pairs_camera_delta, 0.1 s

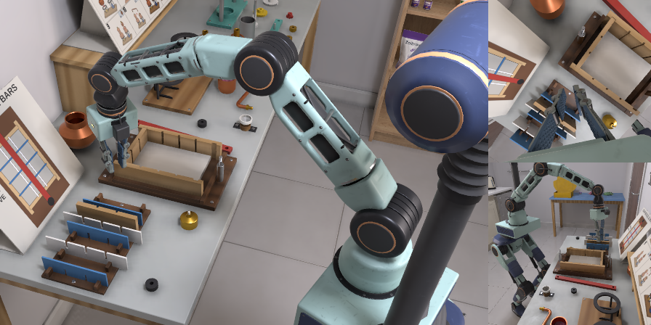R -308 -2 1354, -13 64 76, 82 -37 45, 20. Base. Camera 1807, 6 -74 -67

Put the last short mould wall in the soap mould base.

position x=-7 y=+40 z=-29 rotation rx=-2.7 ry=-12.5 rz=-15.2 grip=-1
